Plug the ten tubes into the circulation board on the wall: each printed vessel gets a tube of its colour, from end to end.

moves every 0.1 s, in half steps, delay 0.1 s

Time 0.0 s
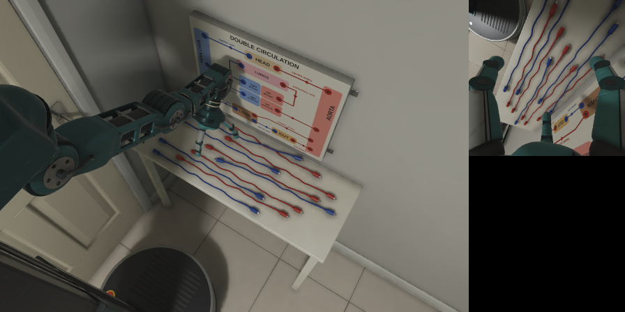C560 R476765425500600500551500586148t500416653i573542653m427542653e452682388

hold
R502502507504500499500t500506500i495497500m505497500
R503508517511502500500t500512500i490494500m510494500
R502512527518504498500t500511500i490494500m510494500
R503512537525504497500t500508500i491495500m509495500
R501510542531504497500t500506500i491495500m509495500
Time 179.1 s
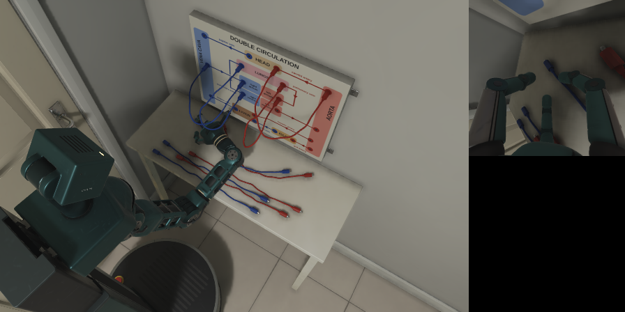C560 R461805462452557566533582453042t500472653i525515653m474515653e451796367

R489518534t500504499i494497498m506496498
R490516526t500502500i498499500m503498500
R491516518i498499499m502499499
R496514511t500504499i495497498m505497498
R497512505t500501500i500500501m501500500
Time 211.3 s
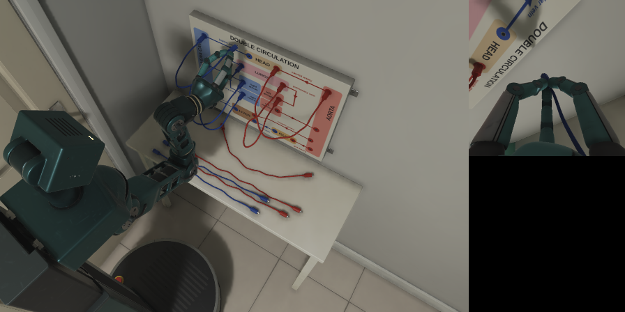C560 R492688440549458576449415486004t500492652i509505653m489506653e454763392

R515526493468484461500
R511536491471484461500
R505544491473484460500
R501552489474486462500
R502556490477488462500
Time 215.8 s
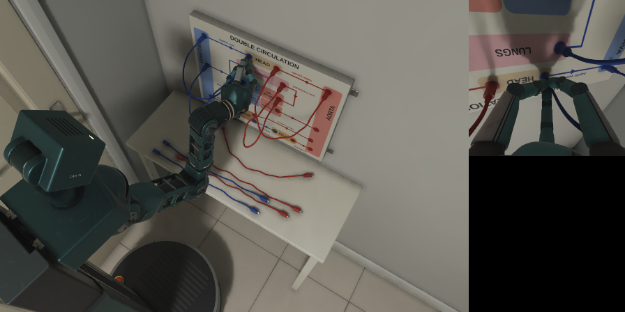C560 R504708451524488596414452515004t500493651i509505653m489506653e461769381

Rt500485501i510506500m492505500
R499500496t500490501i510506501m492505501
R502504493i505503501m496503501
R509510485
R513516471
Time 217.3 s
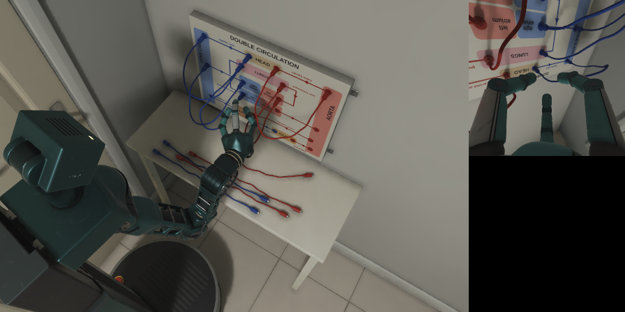C560 R497722418495486599409460490042t500471653i525515653m475515653e460783351

R497550410496492485500
R508550411492502484500
R522552415489512480500
R531554421484520480500
R543558432478528479500
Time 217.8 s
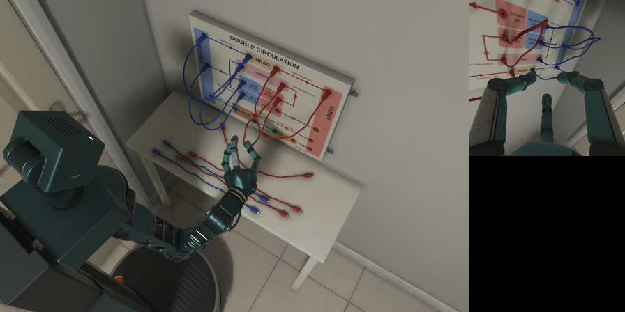C560 R500736394494494600404474493042t500471653i525515653m475515653e450789336

R553564444475534479500
R559570462470536478500
R562572478465538479500
R562570494461536480500
R561568505461532480500
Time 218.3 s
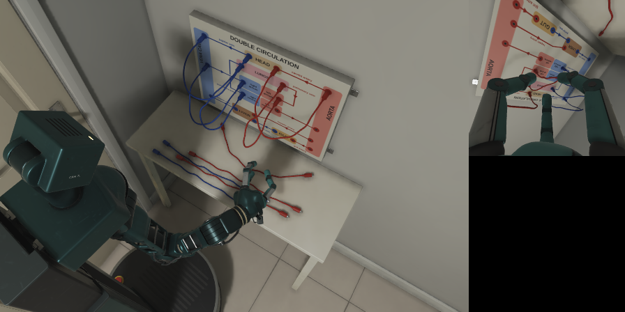C560 R517757383530523593405499531042t500471653i525515653m475515653e438792334

R555566514461528480500
R550562521460526479500
R544560526460522479500
R540556530458518480500
R535552531458514480500
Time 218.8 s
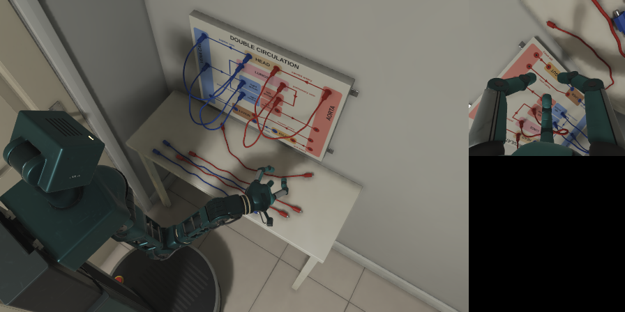C560 R530773386552544573415527545042t500471653i525515653m475515653e435793338

R534550532458512480500
R534550532458510480500
R531546534457508478500
R529544536457508478500
R529542539455506480500
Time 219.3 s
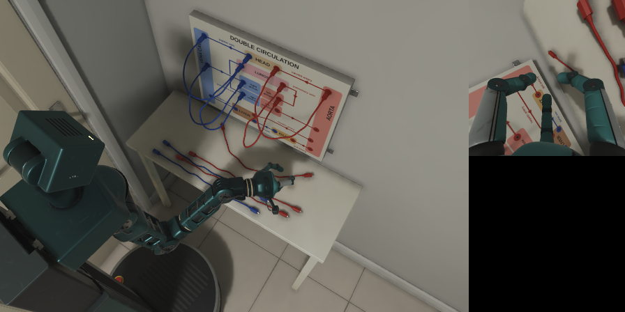C560 R539787395568556547427559535042t500471653i525515653m475515653e436792342

R527538540453506484500
R527534543453506484500
R527532545452508485500
R527530545452510485500
R527528540460510489500
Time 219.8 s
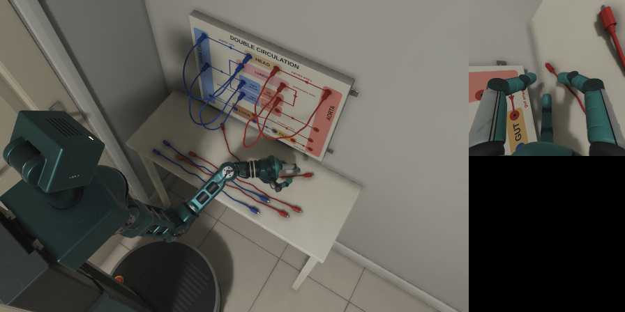C560 R547796405579559517439579508042t500471653i525515653m475515653e442790352

R526532528472508491500
R523534512
R518532500
R512520496501498502500
hold
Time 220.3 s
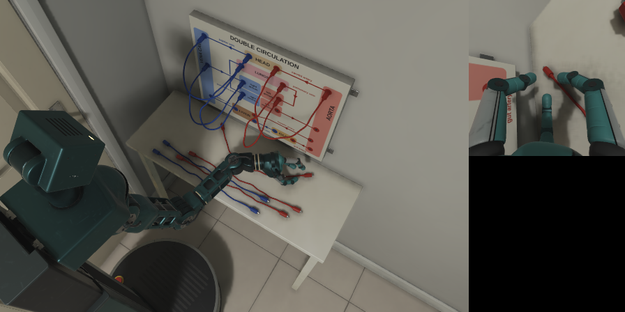C560 R553805410582557503443582497042t500471653i525515653m475515653e449785361

R500500500
hold
R501500502t500503500i497498500m503498500
R510504500t500509500i492495500m508495500
R518510500t500502499i497498499m503498499
R523512500t500506498i492496497m507496497
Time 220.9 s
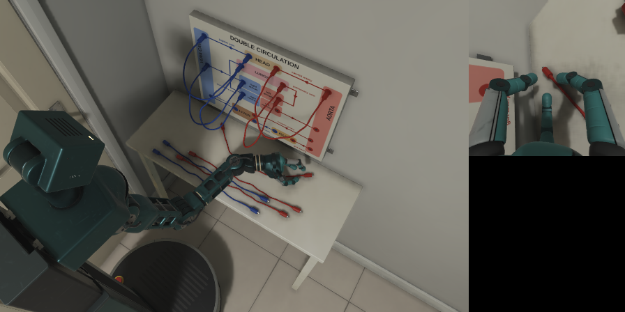C560 R554805410582557504443582497035t500474653i522513653m478513653e449785361

R523512500t500504500i496498500m504498500
R518512500t500503501
R515512503t500503501i498499501m502499501
R511514501t500502500i497498499m503498499
R508514501500502500500t500506497i492496496m507496496
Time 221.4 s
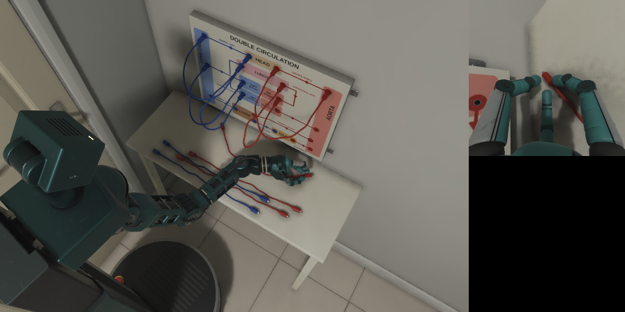C560 R559809410582557504443582497022t500480652i517510653m483510652e454783363

R506512501t500501500i500500501m500500501
R503510500t500501501i500500502m500500502
R502508499t500502502i499499502m501499502
R502512499t500504501m502499501
Rt500503499i496498499m503498499
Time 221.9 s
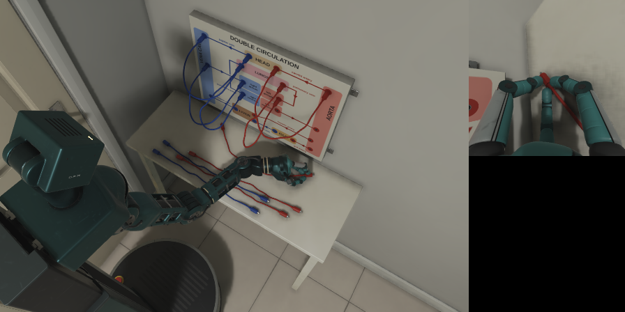C560 R561811410582557503443582498013t500484653i512507652m488507652e455781364

Rt500505497i493496496m507496496
Rm506497496
Rt500504498i493496496m507496496
Rt500503499m507496497
Ri493496497
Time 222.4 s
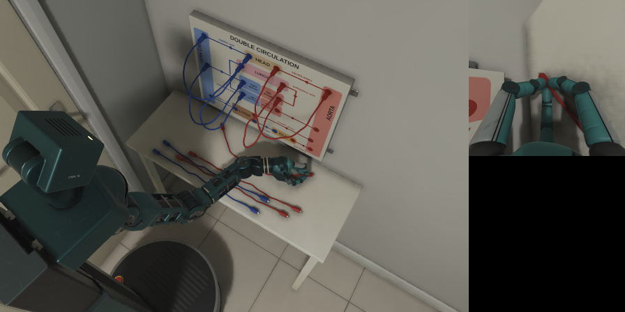C560 R561811410582557504443582498005t500490651i510506651m490506651e455781364

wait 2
R496494498
R487478497
R473456499
R461446496504498499500
R457450488512496493500
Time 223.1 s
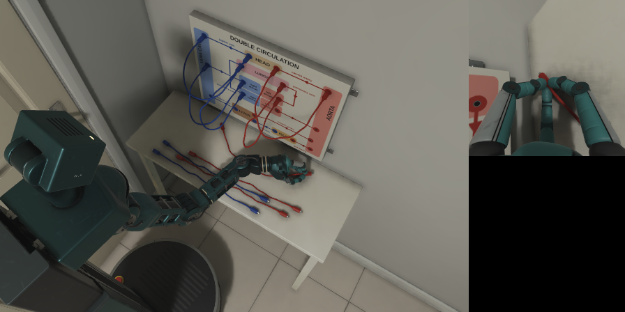C560 R558807410582557503443582498005t500490651i510506652m490506652e452783363

R462462482523492487500
R475474479527486486500
R488480479528482487500
R495486481521474491500
R499490483515468493500
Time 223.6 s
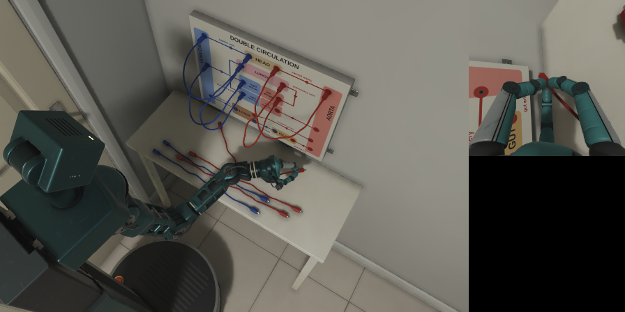C560 R550797406585547522450586509005t500490651i510506652m490506652e442790352

R503492487509466498500
R505494491503464500500
R505492491500464500500
R504492489498464501500
R501490489497464503500
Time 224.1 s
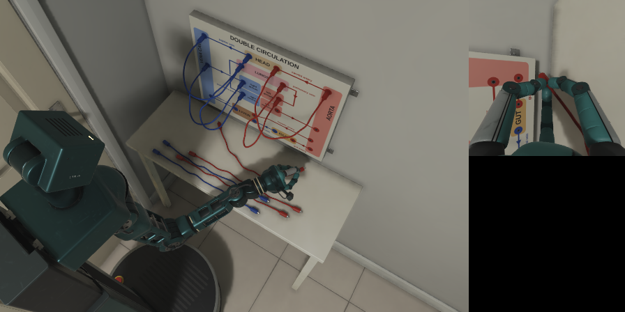C560 R550794403573543553450587498005t500490651i510506652m490506652e441791343

R500490487497464505500
R499488486499464508500
R499484486502464509500
R500476487504466515500
R500472487508470519500
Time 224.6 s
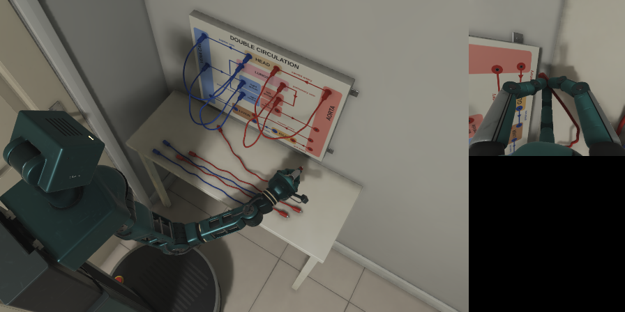C560 R550792401552547572449584482005t500490651i510506652m490506652e447790341

R502470490510476525500
R508470501510482525500
R520480522509488521500
R529492539509494514500
R528500544
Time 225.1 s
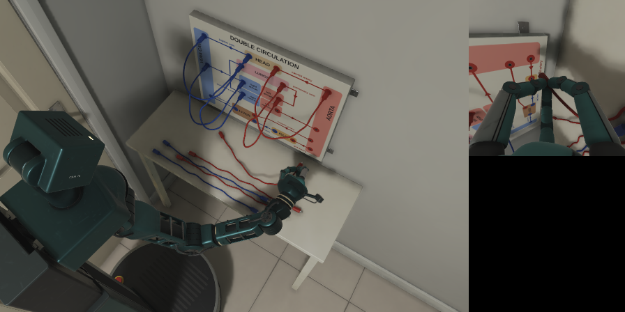C560 R552784402526547584437574478005t500490651i510506652m490506652e463783341

R522504536
R512504518
R502502506
R500500500
hold
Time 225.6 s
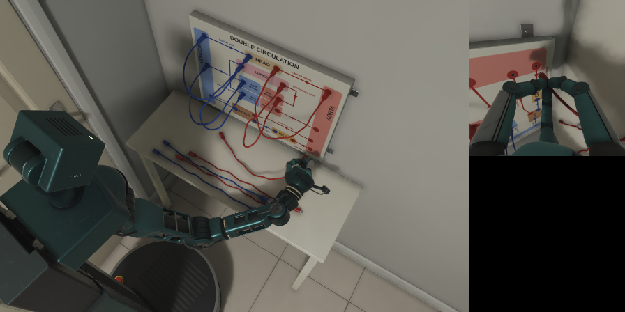C560 R556785408525547585436573478005t500490651i510506652m490506652e466781343

R501500502497500500500
R506500508496500501500
R510500515497500503500
R512502518497500503500
R511500520497500503500
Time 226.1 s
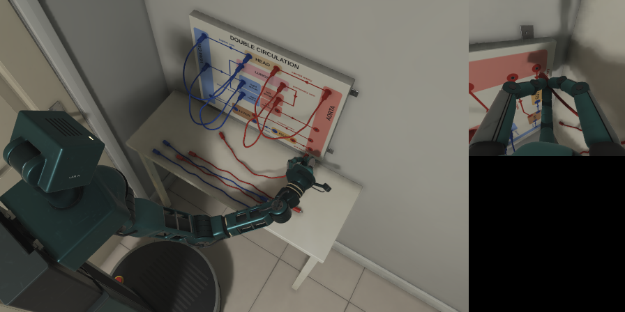C560 R557785410524549584435572477005t500490651i510506652m490506652e468780344

R508500516
R506500513
R506502511
R506500511
R506500511
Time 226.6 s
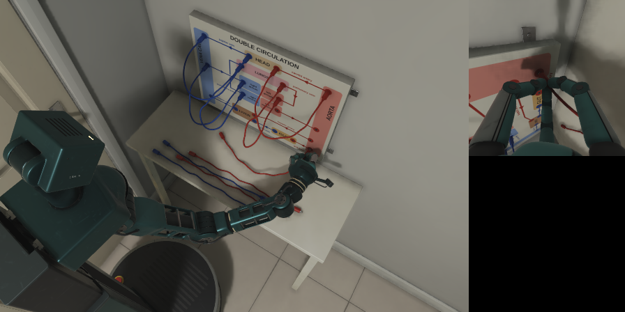C560 R559786414524550583434571476005t500490651i510506652m490506652e470778346

R506500511t500502499
R506500513
R507500515t500501500i494496497m506496497
R508502516
R510502518
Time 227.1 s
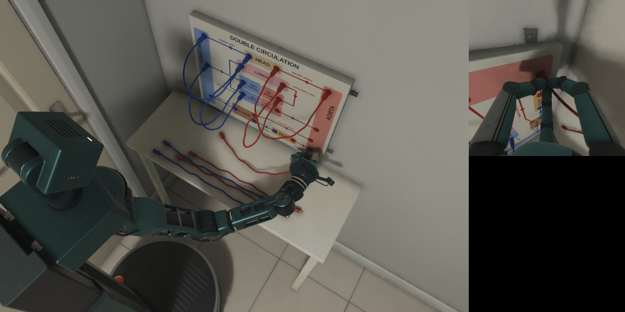C560 R560785415524550583434571476005t500491651i510506652m490506651e472777347

R509504521
R509502521
R510502522
R513504526
hold
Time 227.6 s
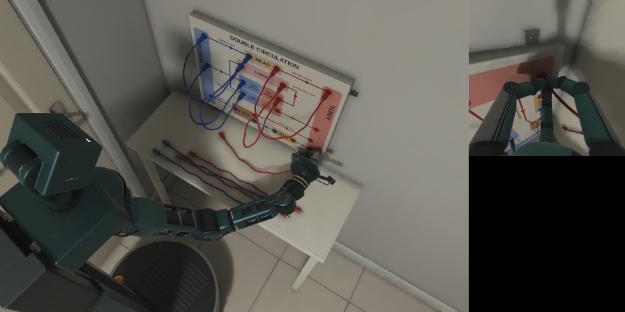C560 R561786416523550583434571476005t500491650i509505651m490506651e473776348

hold
R507502518
R502502509
R500502503
R496502498500500500500
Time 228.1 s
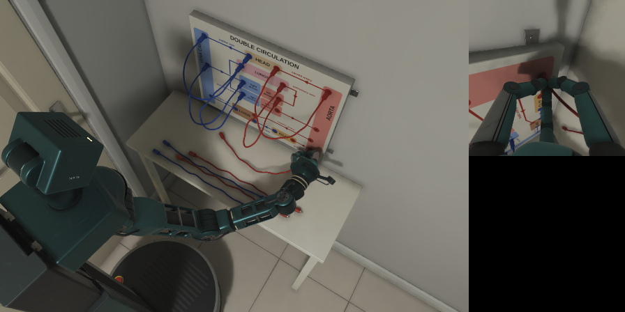C560 R561785416524550583434571476005t500491651i510506652m490506651e472776348

R494502499
R496502501
Rt500502499i493496496m507496497
R497502500t500503499i492495496
Rm508496496
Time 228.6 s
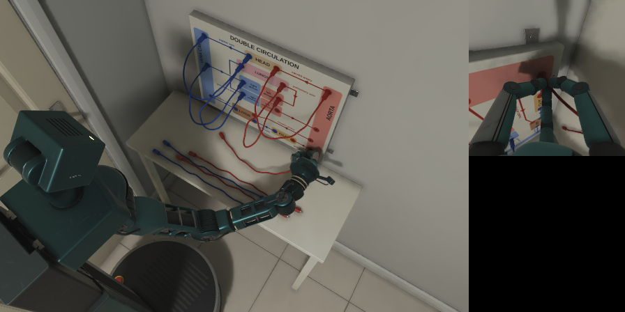C560 R561785416524550583434571476005t500491651i510506652m490506652e472777347

hold
hold
R498502501t500499499i496498497m504498497
Rt500492500i504502499m496502499
Rt500488501i509505500m491505500
R500500500t500489502i510506501m490506501
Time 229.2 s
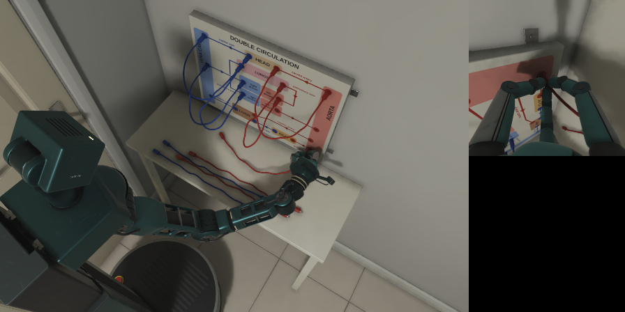C560 R560786416524550583434571476014t500484651i513507651m487508651e472777347

R500496497i507504501m493504501
R502492493
R503486487
R504474479
R498466460499500498500
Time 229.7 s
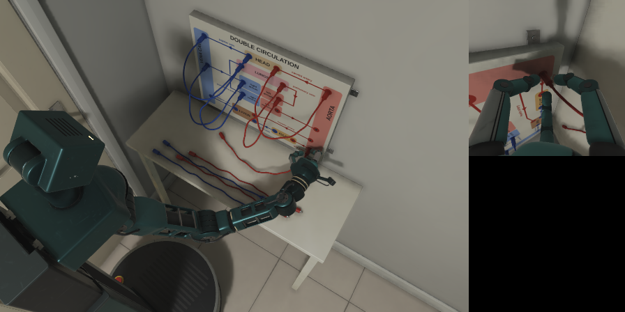C560 R561783414524550583434571476029t500477653i520511652m480511652e472777347

R490460441m501500500
R481460425507500505500
R474462423519502510500t500497500i502501500m498501500
R472472437534502519500t500493500i506503500m494503500
R473484455546502527500
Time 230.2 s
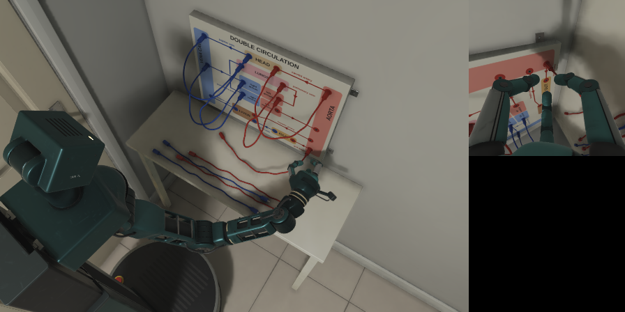C560 R556773397523544587431570483031t500476653i521512652m480512652e469780339

R475492466552504530500
R474496472554504531500
R473498476552504530500
R472500479552504530500
R473502483552506530500
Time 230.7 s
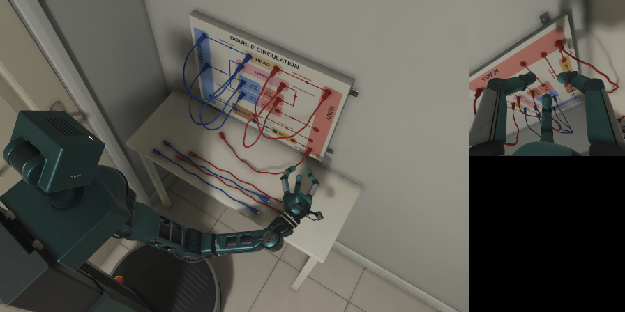C560 R548770388519500598413546517042t500470653i525515653m475515652e456787335

R473504486551506531500
R473506489551506531500
R472506491552506532500
R473506496551508534500
R475506497546508535500
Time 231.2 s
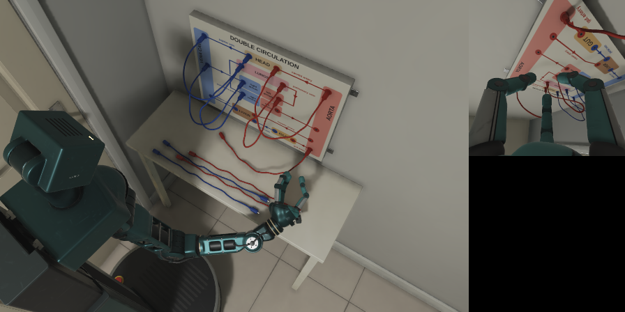C560 R542770385531462587407505535042t500470653i525515653m475515652e441792336

R476506499543510537500
R478504502543512540500
R480502504538514541500
R483502504534514542500
R481504505532512546500
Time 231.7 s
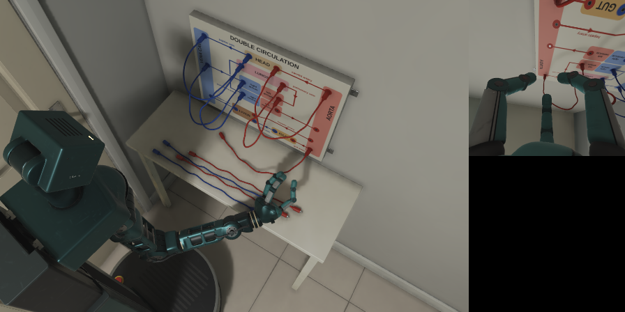C560 R537771385557449565418457539042t500470653i526515653m475515652e426794336

R481506508532508549500
R481508508532506549500
R481506508532504549500
R478508510532502549500
R476510512532500549500
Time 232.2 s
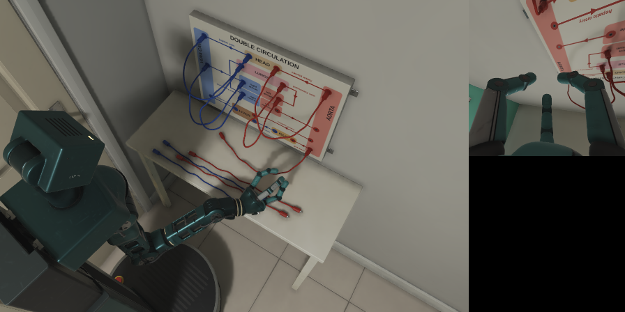C560 R532773386578462549446420525042t500470653i526515653m475515652e420794333

R474510513533498550500
R474510513533496550500
R470512514533496550500
R467514514533496550500
R463516515533496550500
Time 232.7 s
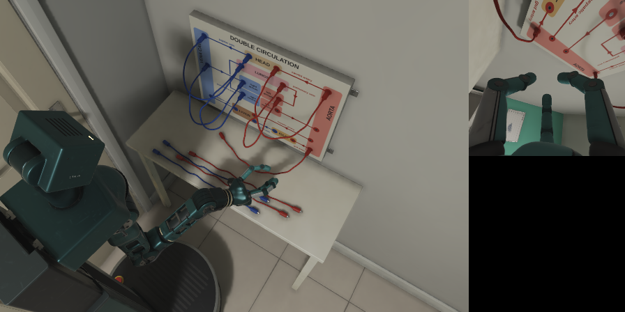C560 R524777390590491543493401492042t500470653i526515653m475515652e420794333

R461518516532496549500
R460520517532494549500
R460520517533494550500
R458520518533494550500
R458522521530494550500
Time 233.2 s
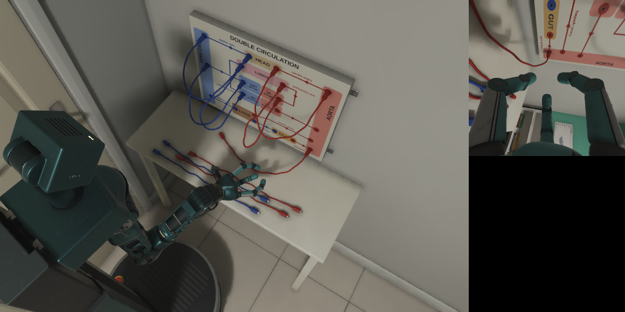C560 R513783395586519548539415464042t500470653i526515653m475515652e422794334

R458524524529494551500
R457524527529494554500
R460524527529494554500
R461522529526494554500
R463522530524494555500
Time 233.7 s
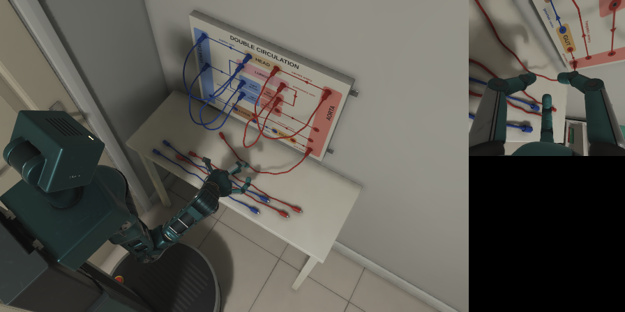C560 R501790402568543560573455449042t500470653i526515653m475515652e425794336

R464522535524494555500
R468520536521496555500
R473518537517496553500
R482512525512496537500
hold
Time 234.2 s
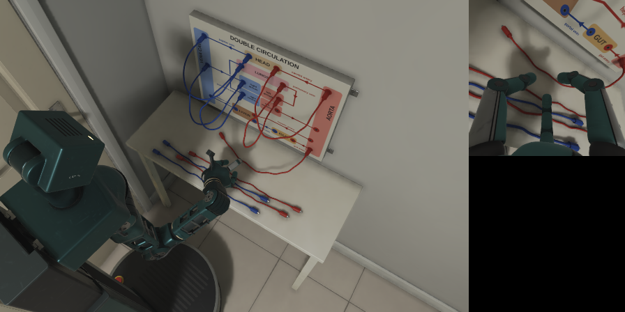C560 R493795411543557570585500448042t500470653i526515653m475515652e429793338

R500500500
hold
R500500503500498503500
R492506519505498522500
R486514537510496544500
